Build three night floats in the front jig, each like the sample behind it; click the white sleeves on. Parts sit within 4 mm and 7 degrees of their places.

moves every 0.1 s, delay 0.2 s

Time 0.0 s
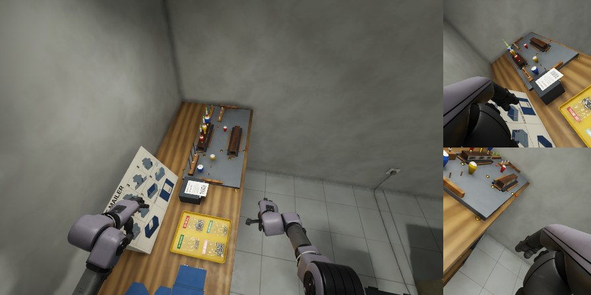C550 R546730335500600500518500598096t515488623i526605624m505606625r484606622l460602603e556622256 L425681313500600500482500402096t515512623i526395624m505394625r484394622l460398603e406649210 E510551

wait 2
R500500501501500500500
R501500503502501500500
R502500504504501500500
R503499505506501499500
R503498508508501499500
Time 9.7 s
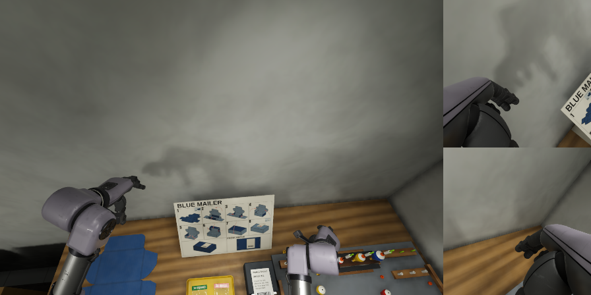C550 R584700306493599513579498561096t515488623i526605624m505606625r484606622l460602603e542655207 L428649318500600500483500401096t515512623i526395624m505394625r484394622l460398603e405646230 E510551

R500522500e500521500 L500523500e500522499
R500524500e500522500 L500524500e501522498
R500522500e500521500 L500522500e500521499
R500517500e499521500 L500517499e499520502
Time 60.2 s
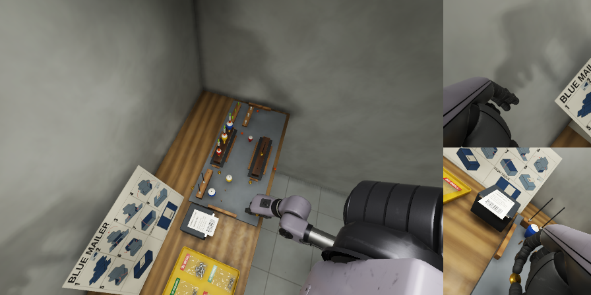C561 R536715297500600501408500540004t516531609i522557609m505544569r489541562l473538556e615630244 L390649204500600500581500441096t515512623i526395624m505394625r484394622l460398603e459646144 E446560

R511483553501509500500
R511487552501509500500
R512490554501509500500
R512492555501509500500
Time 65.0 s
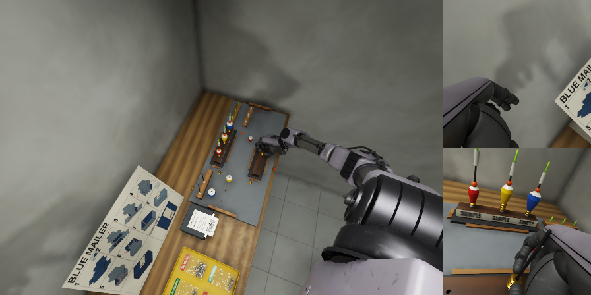C561 R550729370478596482433499575006t515530608i522558610m505544569r489541562l473538556e596630303 L390649204500600500581500441096t515512623i526395624m505394625r484394622l460398603e459646144 E446560

Rt500498500m500500503r500499503l500499502
Ri500503500m500500504r500499503l500499503
R502499501t500503500i500498500m500500504r500499503
R506493505502501498500t500501500i500499500r500500502
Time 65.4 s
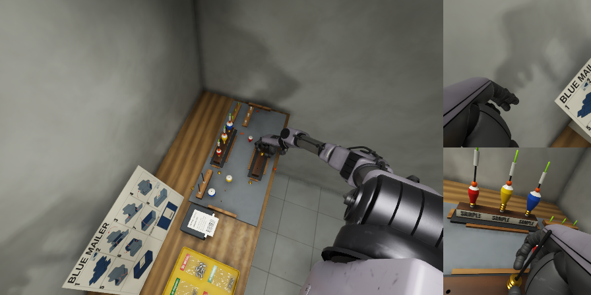C561 R550729370478596482433499575012t515527608i522564610m505544571r489540564l473538557e596630303 L390649204500600500581500441096t515512623i526395624m505394625r484394622l460398603e459646144 E446560

R509483507504502495500t500502499i500498499m500500499r500500499l500500499
R506467504504501494500t500501500i500499500m500500501r500501500l500500501
R500455499504501495500i500499500m500500501
R493456494505501496500t500501500i500498500m500500499r500500499l500501500
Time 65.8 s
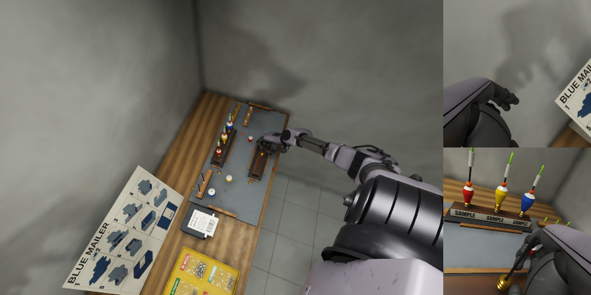C561 R553724372482597485435500576009t515529608i522562609m505544573r489540565l473537558e600628303 L390649204500600500581500441096t515512623i526395624m505394625r484394622l460398603e459646144 E446560

R488463489505502496500t500501500i500499500m500500499r500500501l500501500
R484469485505502495500t500501500i500499500
R479475480507502493500i500501500m500500501l500500501
R476482476509502491500t500501500
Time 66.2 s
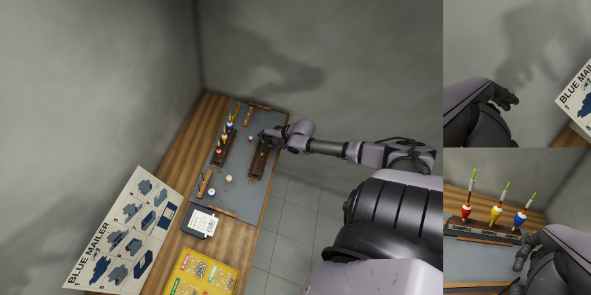C561 R550706369490599492436499577007t515530608i522561609m505544573r489540565l473538559e614615302 L390649204500600500581500441096t515512623i526395624m505394625r484394622l460398603e459646144 E446560

R477488477509503491500
R479494481508503492500
R480496485
R480495488
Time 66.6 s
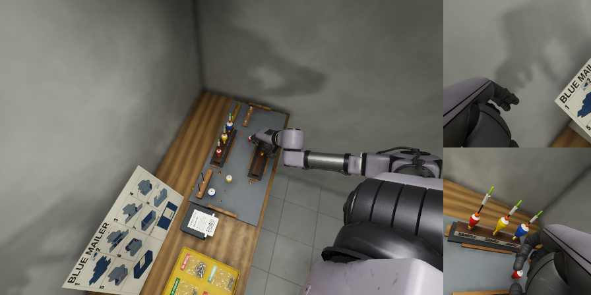C561 R540699359504600506439497579007t515531608i522562609m505544574r489540566l473538560e615621293 L390649204500600500581500441096t515512623i526395624m505394625r484394622l460398603e459646144 E446560

R473496489498500502500
R463500485496500504500
R455503482496499505500
R454505481496499505500
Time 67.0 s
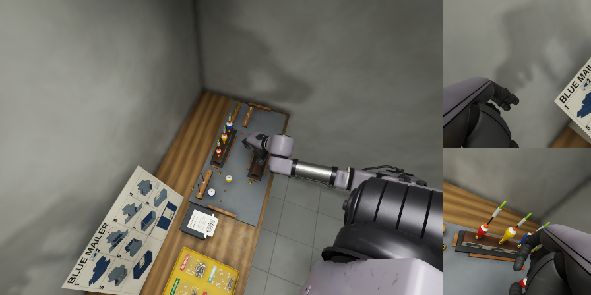C561 R528698353502600504440498580007t515531608i522562609m505544574r489540566l473538560e607633286 L390649204500600500581500442096t515512623i526395624m505394625r484394622l460398603e459646144 E446560

R455506481495500504500
R454507481495500504500
R453507481496499505500
R454508481496499505500
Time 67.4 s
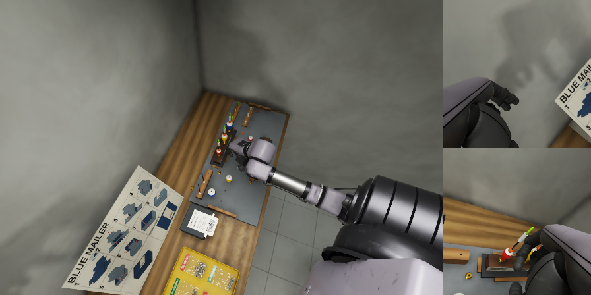C561 R511700346496600499439499579007t515531608i522562609m505544574r489540566l473538560e593645277 L390649204500600500581500442096t515512623i526395624m505394625r484394622l460398603e459646144 E446560

R456507482496500505500
R456506482496500505500
R461504484496500504500
R470503488497500503500
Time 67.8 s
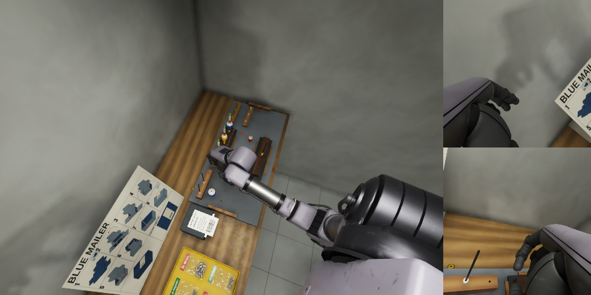C561 R491703338489599493439499579007t515531608i522562609m505544574r489540566l473538560e573653268 L390649204500600500581500442096t515512623i526395624m505394625r484394622l460398603e459646144 E446560

R483501493
R494501497
hold
hold
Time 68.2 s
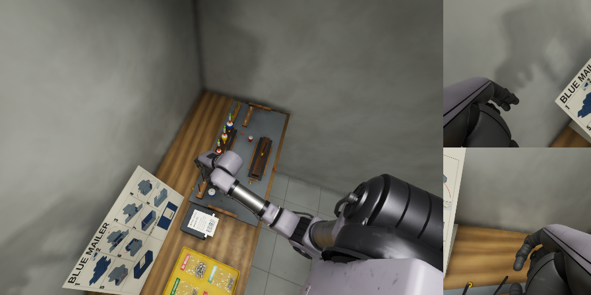C561 R480704333486598489439500579007t515531608i522562609m505544574r489540566l473538560e560655263 L390649204500600500581500442096t515512623i526395624m505394625r484394622l460398603e459646144 E446560

R497504498
R494509496
R495512497
R499513499
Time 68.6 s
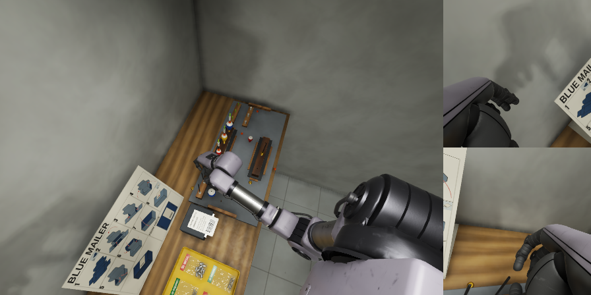C561 R479705333485598489439500579007t515531608i522562609m505544574r489540566l473538560e559656262 L390649204500600500581500442096t515512623i526395624m505394625r484394622l460398603e459646144 E446560

R501514500
R500513500
R500508500
hold
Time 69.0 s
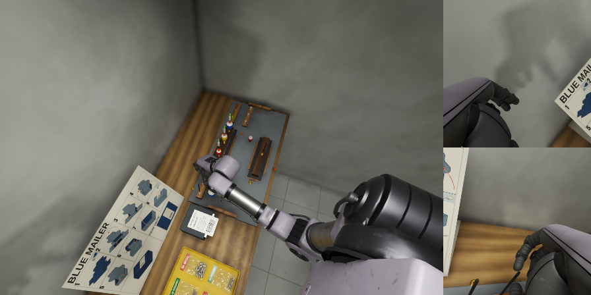C561 R478711332486598489439500579007t515531608i522562609m505544574r489540566l473538560e557656261 L390649204500600500581500442096t515512623i526395624m505394625r484394622l460398603e459646144 E446560

hold
Rt500501500i500499500
Rt500505500i500495500
hold
Ri500495500
Rt500503500i500495500
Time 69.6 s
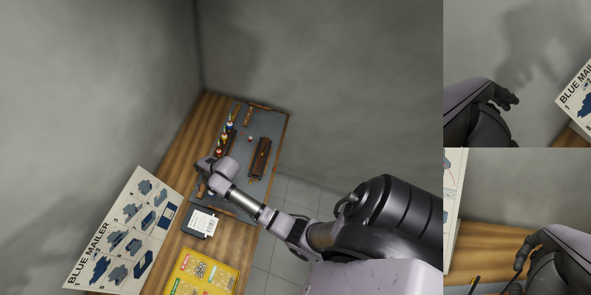C561 R478712332485598489439499579005t515532608i522561609m505544574r489540566l473538560e557656261 L390649204500600500581500441096t515512623i526395624m505394625r484394622l460398603e459646144 E446560

Ri500495500
Rt500502500i500495500
Rt500503500i500496500
Rt500500499i500499500
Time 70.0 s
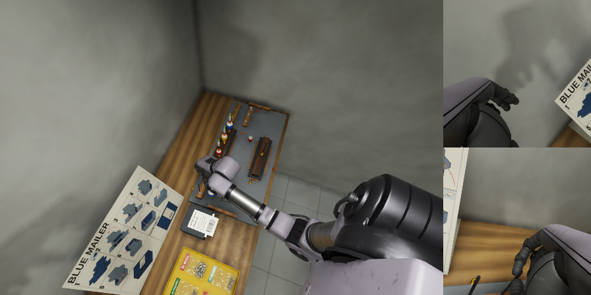C561 R478712332485598489439499579000t515537608i521553610m505544574r489540566l473538560e557656261 L390649204500600500581500441096t515512623i526395624m505394625r484394622l460398603e459646144 E446560

Rt500501499i500499499m500500498r500500498l500500498
Rt501503499i500497498m500500497r500500497
Rm500500497l500500497
Rm500500497r500500497
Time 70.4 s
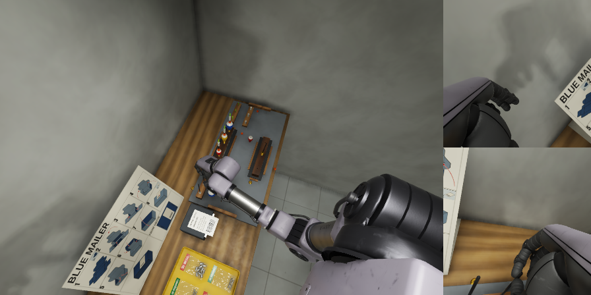C561 R478712332485598489439499579000t515537608i521552610m505544573r489540565l473538559e557656261 L390649204500600500581500441096t515512623i526395624m505394625r484394622l460398603e459646144 E446560

Ri500498499l500500498
hold
R500499500
R500492500
R500484500
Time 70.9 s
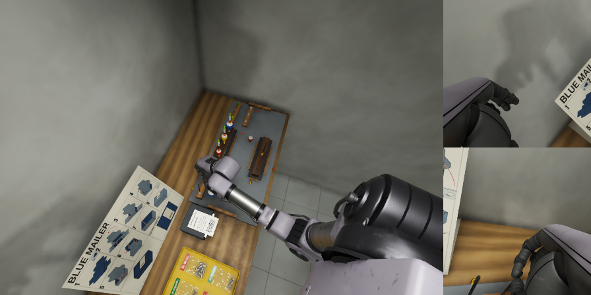C561 R478712332485598489439499579000t515537608i521552610m505544570r489540562l473538556e557656261 L390649204500600500581500441096t515512623i526395624m505394625r484394622l460398603e459646144 E446560

R500480501
R502480501
R509484506500498500500
R519489513500497500500
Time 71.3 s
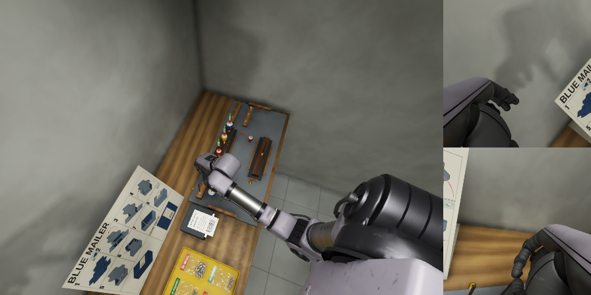C561 R478706333485598489439499579000t515537608i521552610m505544570r489540562l473538556e558656261 L390649204500600500581500441096t515512623i526395624m505394625r484394622l460398603e459646144 E446560

R531494523500495500500
R540496529500493500500
R545497533500493500500
R546498533500493500500
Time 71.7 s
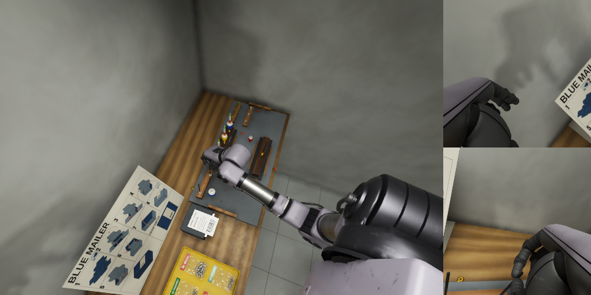C561 R488701340486598489434499575000t515537608i521552610m505544570r489540562l473538556e568654269 L390649204500600500581500441096t515512623i526395624m505394625r484394622l460398603e459646144 E446560

R546498533500493500500
R546498532500493501500
R547499533500493501500
R546500532500493500500
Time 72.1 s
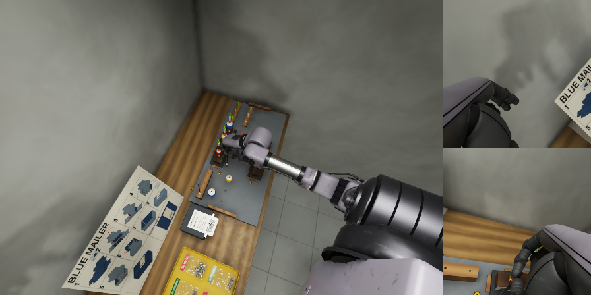C561 R508700354487598488426499568000t515537608i521552610m505544570r489540562l473538556e590643288 L390649204500600500581500441096t515512623i526395624m505394625r484394622l460398603e459646144 E446560

R546500532500492500500
R545500532500493500500
R546500533500493500500
R545500532500493499500
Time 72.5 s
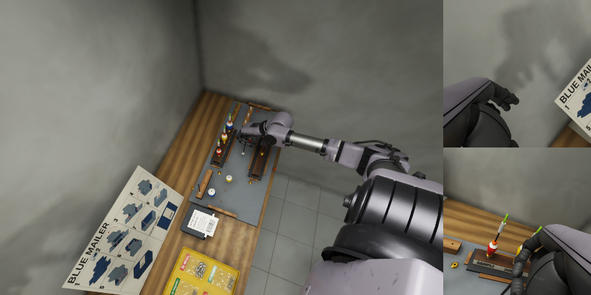C561 R528700367488598487419499559000t515537608i521552610m505544570r489540562l473538556e604624304 L390649204500600500581500441096t515512623i526395624m505394625r484394622l460398603e459646144 E446560

R545499533500493499500
R541499530500493500500
R531499522500495501500
R521499514500496500500
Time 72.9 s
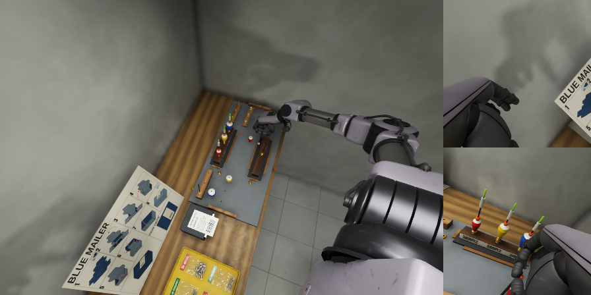C561 R548700382491599486414499551000t515537608i521552610m505544570r489540562l473538556e605611315 L390649204500600500581500441096t515512623i526395624m505394625r484394622l460398603e459646144 E446560

R513500508
R508500505
R505501503499499500500
R503501502
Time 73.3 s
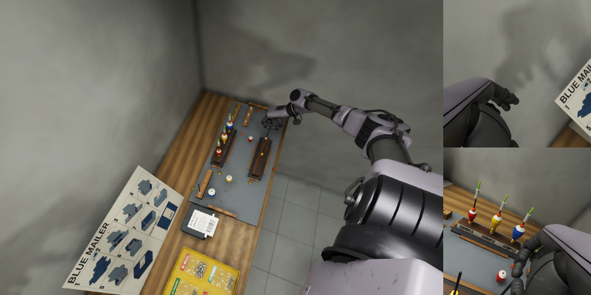C561 R556700388491599486411499546000t515537608i521552610m505544570r489540562l473538556e601611319 L390649204500600500581500441096t515512623i526395624m505394625r484394622l460398603e459646144 E446560

hold
hold
R500500500
hold
hold
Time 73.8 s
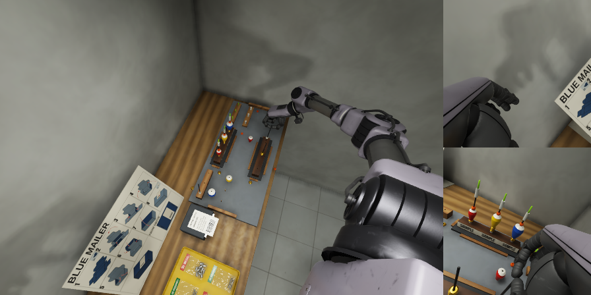C561 R557700388491598485411499546000t515537608i521552610m505544570r489540562l473538556e599612319 L390649204500600500581500441096t515512623i526395624m505394625r484394622l460398603e459646144 E446560

R500503501
R500507501
R500509500
R500508500
R500506501
R500505500
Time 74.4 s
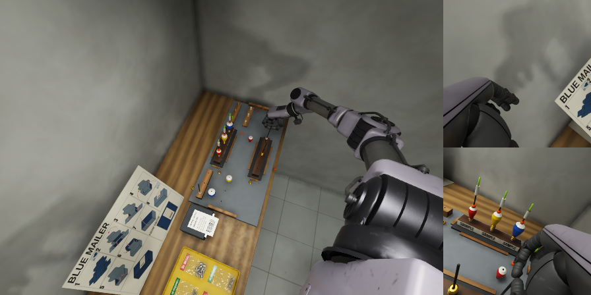C561 R557703388491598485411499546000t515537608i521552610m505544570r489540562l473538556e597614319 L390649204500600500581500442096t515512623i526395624m505394625r484394622l460398603e459646144 E446560

R500504500
R500503500
hold
hold
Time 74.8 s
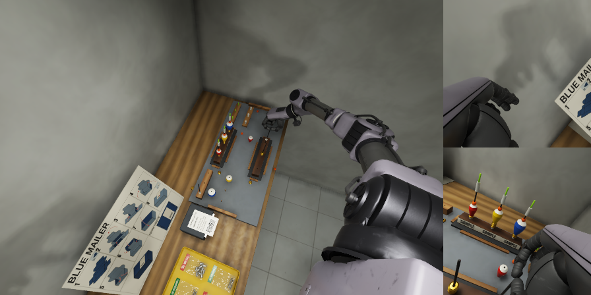C561 R557705388491598485411499546000t515537608i521552610m505544570r489540562l473538556e595616319 L390649204500600500581500441096t515512623i526395624m505394625r484394622l460398603e459646144 E446560

hold
R500501500
R500502500
hold
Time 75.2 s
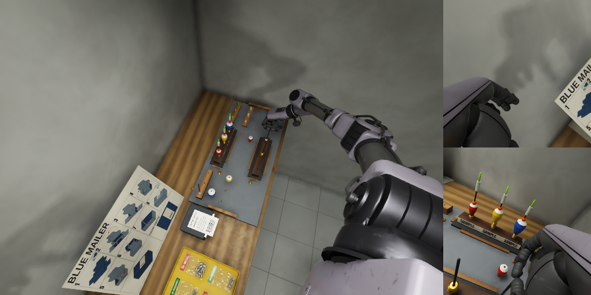C561 R557705388491598485411499546000t515537608i521552610m505544570r489540562l473538556e595616319 L390649204500600500581500441096t515512623i526395624m505394625r484394622l460398603e459646144 E446560

hold
hold
hold
R500510500
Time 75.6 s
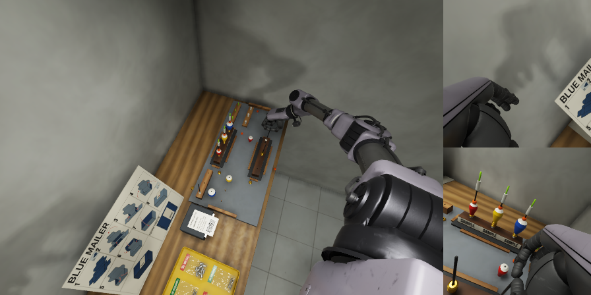C561 R557706388491598485411499546000t515537608i521552610m505544570r489540562l473538556e594617319 L390649204500600500581500441096t515512623i526395624m505394625r484394622l460398603e459646144 E446560

R501519499t500502499
R500516497t500501500i500499500
R500506499t500499500i500501500
hold
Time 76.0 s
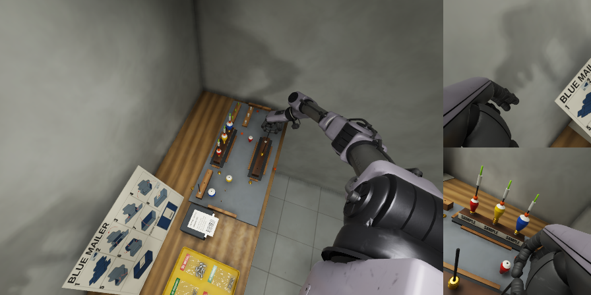C561 R557711388491598485411499546000t515537608i521552610m505544570r489540562l473538556e590620319 L390649204500600500581500442096t515512623i526395624m505394625r484394622l460398603e459646144 E446560

R500500500t500499500i500501500
Rt500499500i500501500
Rt500496500i500504500
Rt501494500i501508500m500500501r500500501l500500501
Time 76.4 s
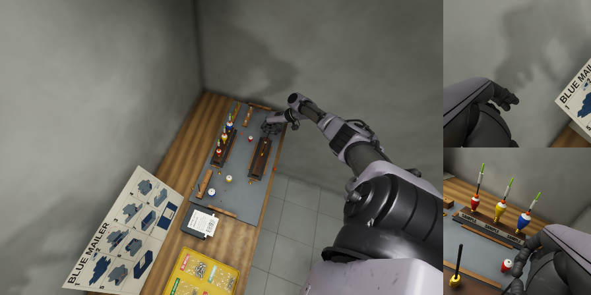C561 R557711388491598485411499546000t515536609i521553610m505544570r489540562l473538556e589621319 L390649204500600500581500441096t515512623i526395624m505394625r484394622l460398603e459646144 E446560

Rm500500503r500500503l500500502
Rt500498500i500504500m500500504l500500503
Rt500501500r500500503
Rm500500502
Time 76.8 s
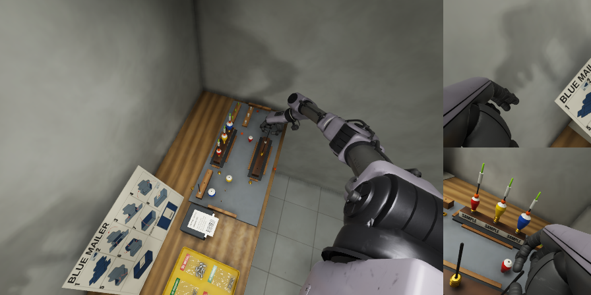C561 R557711388491598485411499546006t516531609i522560610m505544571r489540564l473538557e589621319 L390649204500600500581500441096t515512623i526395624m505394625r484394622l460398603e459646144 E446560

R500499500t500501500i500501500
R500493500
R500486500t500499500
R501482500
R499481499
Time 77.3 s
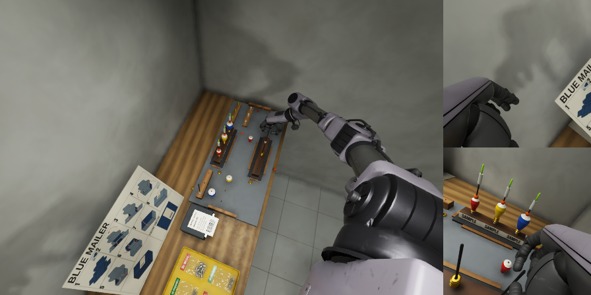C561 R557709388491598485411499546006t516532609i522561610m505543574r489540566l473538559e592619319 L390649204500600500581500441096t515512623i526395624m505394625r484394622l460398603e459646144 E446560

R492485493
R482491486
R470496476500499500500
R462498469500498500500
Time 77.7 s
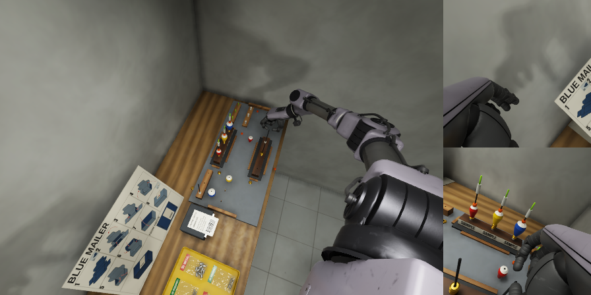C561 R556703387491598485411499546006t516531609i522562610m505543574r489540566l473538559e599614318 L390649204500600500581500441096t515512623i526395624m505394625r484394622l460398603e459646144 E446560

R458499466
R456500465500499501500
R456501465500499501500
R457502465
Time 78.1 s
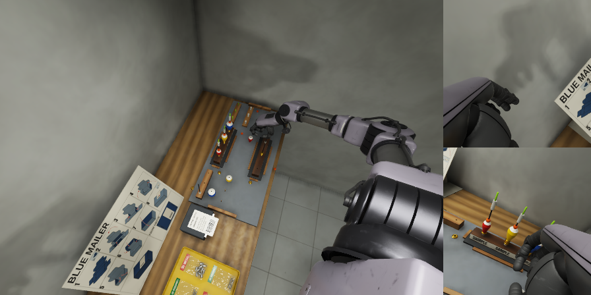C561 R541701375492599485410500544007t516531609i522562610m505543574r489540566l473538559e605613314 L390649204500600500581500441096t515512623i526395624m505394625r484394622l460398603e459646144 E446560

R457502466500499500500
R457502466499498500500
R456502465
R457502465500499500500
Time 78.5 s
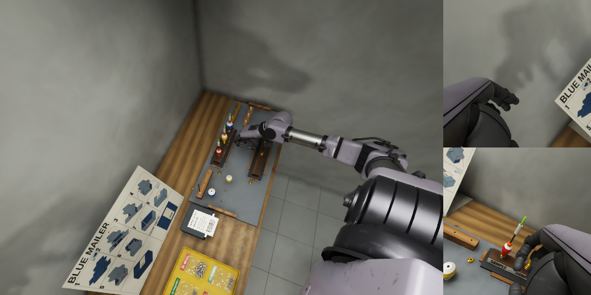C561 R523702360492598485410499543007t516531609i522562610m505543574r489540566l473538559e602625305 L390649204500600500581500442096t515512623i526395624m505394625r484394622l460398603e459646144 E446560

R458503466500498500500
R457503467
R456502466
R458502466500499500500
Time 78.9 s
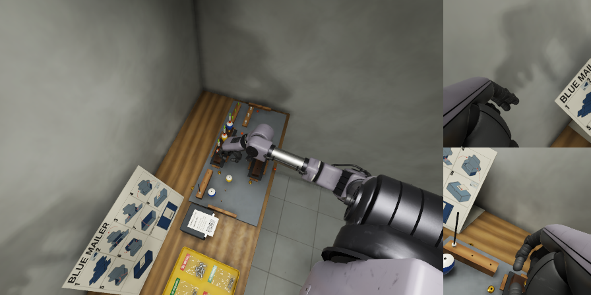C561 R504703345492598484409499541007t516531609i522562610m505543574r489540566l473538559e590641292 L390649204500600500581500442096t515512623i526395624m505394625r484394622l460398603e459646144 E446560

R458502465500498500500
R458501467500498500500
R464501472
R473501479500499500500
